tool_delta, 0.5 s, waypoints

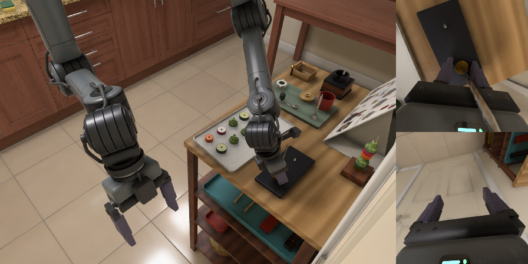R -89 527 287, 23 94 -24, 72 0 69, 94. L 249 722 548, 41 91 10, 23 0 -97, 43. Base. Camera 760, 0 71 71, 100 0 0

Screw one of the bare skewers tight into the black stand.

R500500500500500500500 L498501500506501487457 B500500500
